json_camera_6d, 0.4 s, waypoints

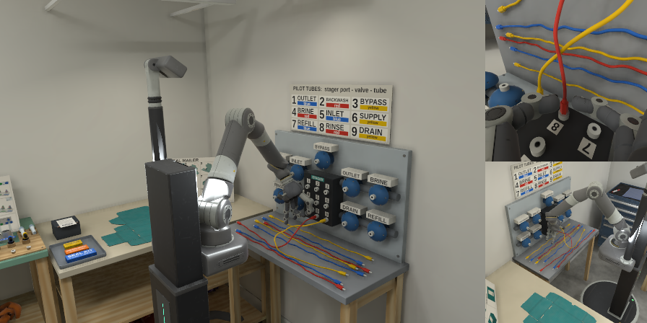R 302 256 1823, 48 87 -11, -48 36 80, 16, tips 0 -21 158, 30 125 157, 0 18 160, -30 122 159. Base. Camera 810, -4 -97 -23
{"arm": {"position": [0.302, 0.256, 1.823], "rotation": [-0.735, 0.331, -0.591, -0.479, 0.364, 0.799], "gripper": 0.016, "thumb": [0.000, -0.021, 0.158], "index": [0.030, 0.125, 0.157], "middle": [0.000, 0.018, 0.160], "ring": [-0.030, 0.122, 0.159]}, "base": [0.000, 0.000, 0.000]}

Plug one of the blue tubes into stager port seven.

{"arm": {"position": [0.258, 0.238, 1.843], "rotation": [-0.651, 0.346, -0.676, -0.602, 0.307, 0.737], "gripper": 0.015, "thumb": [0.000, -0.020, 0.158], "index": [0.030, 0.125, 0.157], "middle": [0.000, 0.018, 0.160], "ring": [-0.030, 0.126, 0.156]}, "base": [0.000, 0.000, 0.000]}
